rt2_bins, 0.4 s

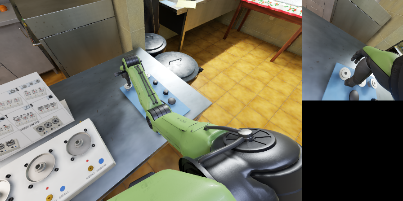R 693 -144 94, 0 0 -100, 100 3 0, 67, tips 15 6 125, 24 89 126, 6 88 125, -10 41 66. Base. Head -26 54. Camera 115 -32 672, 52 -25 -81, -44 -90 0

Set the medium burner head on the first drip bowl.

0 128 128 119 128 128 128 103 128 136 127 128 125 128 128 123 127 128 128 127 128 128 128 128 128
